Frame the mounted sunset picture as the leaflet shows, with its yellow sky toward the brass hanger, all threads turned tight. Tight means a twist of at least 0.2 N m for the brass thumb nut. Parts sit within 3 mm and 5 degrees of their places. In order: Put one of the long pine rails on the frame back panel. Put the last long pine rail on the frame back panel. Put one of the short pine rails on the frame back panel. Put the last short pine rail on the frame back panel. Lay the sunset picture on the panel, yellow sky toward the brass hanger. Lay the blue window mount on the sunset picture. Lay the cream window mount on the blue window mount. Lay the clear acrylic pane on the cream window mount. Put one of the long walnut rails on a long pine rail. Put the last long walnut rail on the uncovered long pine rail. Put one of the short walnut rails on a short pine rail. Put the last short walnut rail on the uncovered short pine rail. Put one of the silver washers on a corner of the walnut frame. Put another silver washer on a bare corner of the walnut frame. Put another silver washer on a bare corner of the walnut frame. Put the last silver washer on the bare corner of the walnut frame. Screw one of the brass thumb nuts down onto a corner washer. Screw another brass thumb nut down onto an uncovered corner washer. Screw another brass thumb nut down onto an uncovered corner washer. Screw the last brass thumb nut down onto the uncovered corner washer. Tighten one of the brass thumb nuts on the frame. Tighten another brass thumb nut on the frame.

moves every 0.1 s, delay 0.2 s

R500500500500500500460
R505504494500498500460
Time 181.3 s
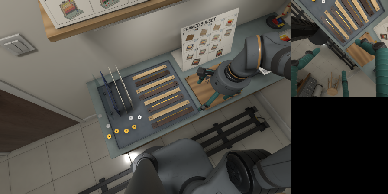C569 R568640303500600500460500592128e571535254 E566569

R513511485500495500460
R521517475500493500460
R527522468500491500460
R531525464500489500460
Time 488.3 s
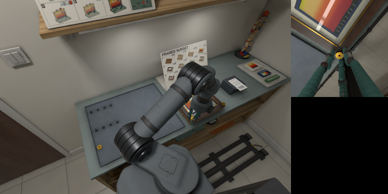C550 R575690363500600500594500533035e540578335 E474550

R500500500500446500500
R500499500500446500500e500500500
R500500500500446500500
R500500500500446500500
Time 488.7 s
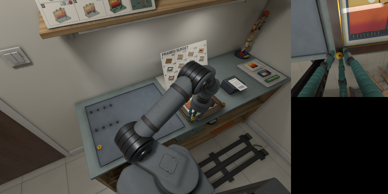C550 R575690363500600500540500592035e540577336 E474550

R501500500500446501500
R500500500500446501500
R500500500500446500500e500502499
R500500500500446500500
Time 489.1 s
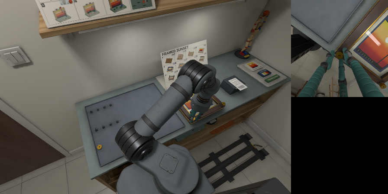C550 R576690363500600500460500591035e541576336 E474550

R500500499500446500500
R501501500500446500500
R500500501500446500500
R499500500500446499500
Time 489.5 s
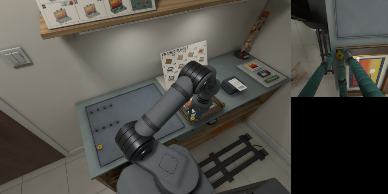C550 R576691363500600500406500533035e541577336 E474550

R500500500500446499500
R500500500499446500500e499501501
R500500500499446500500
R500500500500446500500
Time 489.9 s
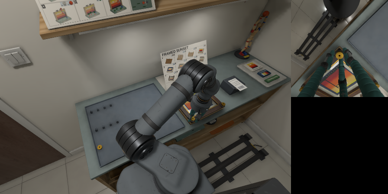C550 R575691364500600500412500453035e541576337 E474550

R501499500500446500500
R500500500500446500500
R500501500500450500488e500501499
R500500500500469500500
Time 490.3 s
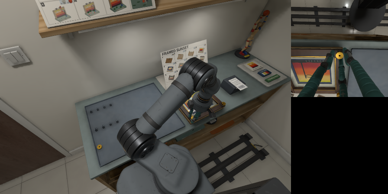C550 R576689364500600500474500403035e542575337 E474550

R500500499500493500500
R500500500500522500500
R500500500500545500500
R500500500500554500500
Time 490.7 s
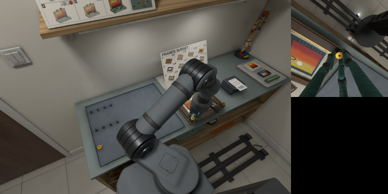C550 R575690364500600500521500402026e542576337 E474550

R500500500500555500496
R500500500500555500500e499503499
R500500500500555500500
R500500500500555500500
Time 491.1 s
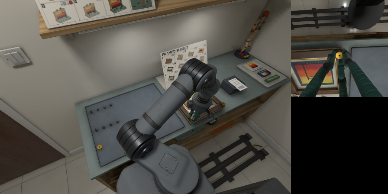C550 R575690363500600500449500414025e541576337 E474550

R500500500500554500500
R500500500500554500500
R500500500501555500500e499504497
R500500500501555500500
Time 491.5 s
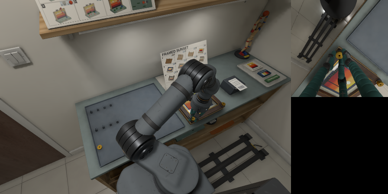C550 R575690363500600500402500480025e541576337 E474550

R500500500500555500500
R500500500500555500500
R500500500500555500500
R500500500501555500500
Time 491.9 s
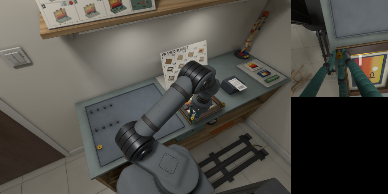C550 R575691364500600500419500559025e541577336 E474550

R500500500501554500500
R500500500500554500500e498502498
R500500500500555500500
R500500500500555500500
